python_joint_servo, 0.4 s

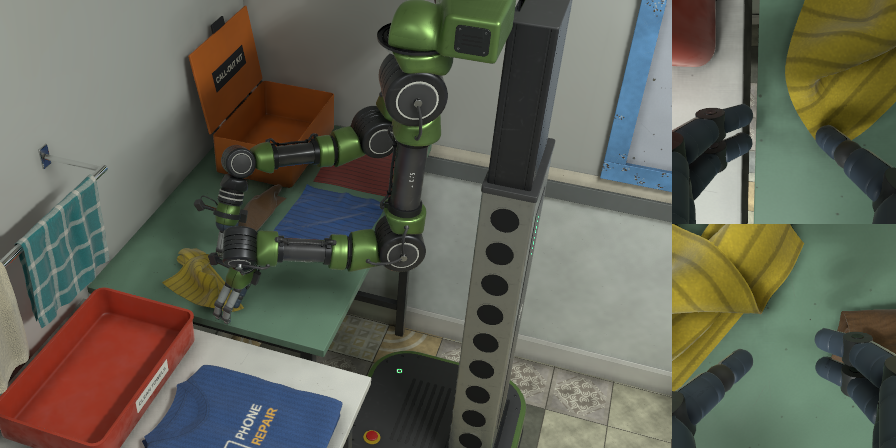R joints -38 28 65 24 -72 109, 552 156 57, 21 -13 -97, 19 -97 17, 45, tips 0 -32 145, 12 30 146, -12 30 146. L joints 25 -5 102 32 -99 61, 454 336 23, 26 17 -95, -4 -98 -18, 46, tips 0 32 145, 12 -31 147, -12 -31 147. Torso joints 679. Base. Camera -278 1647 1401, 27 -75 -60, -94 -34 1
right.servo_j([-0.657, 0.483, 1.138, 0.420, -1.257, 1.901])
right.gripper.move(0.045)
right.move_thumb(0.000, -0.032, 0.145)
right.move_index(0.012, 0.030, 0.146)
right.move_middle(-0.012, 0.030, 0.146)
left.servo_j([0.434, -0.088, 1.785, 0.565, -1.729, 1.065])
left.gripper.move(0.046)
left.move_thumb(0.000, 0.032, 0.145)
left.move_index(0.012, -0.031, 0.147)
left.move_middle(-0.012, -0.031, 0.147)
torso.move(0.679)
base.move(0.000, 0.000, 0.000)

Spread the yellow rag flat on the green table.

right.servo_j([-0.671, 0.532, 1.041, 0.420, -1.213, 1.906])
right.move_thumb(0.000, -0.031, 0.146)
right.move_index(0.012, 0.029, 0.146)
left.servo_j([0.431, -0.090, 1.777, 0.557, -1.723, 1.063])
left.move_thumb(0.000, 0.033, 0.146)
